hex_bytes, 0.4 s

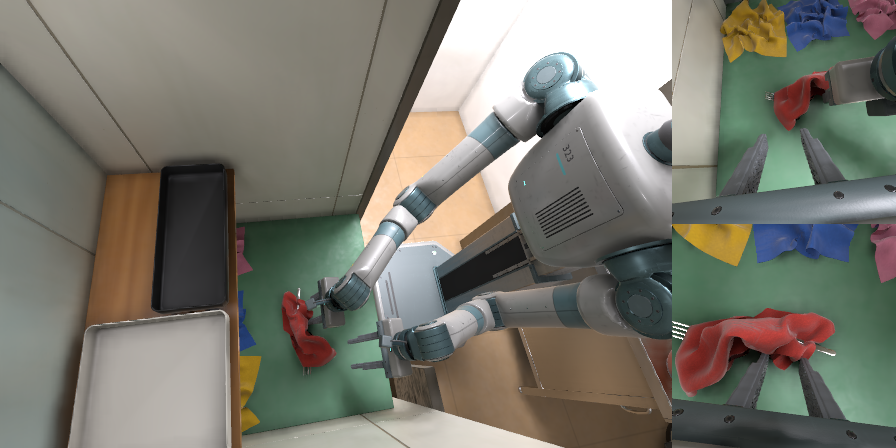R 44 1032 157, -34 94 -5, -14 0 99, 47. L 163 943 36, -52 85 -7, -14 0 99, 51. Base. Camera 1850, 11 91 40, 99 -12 0

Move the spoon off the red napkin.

7F980480B7F98037FDC188008008008008008009A5800800800
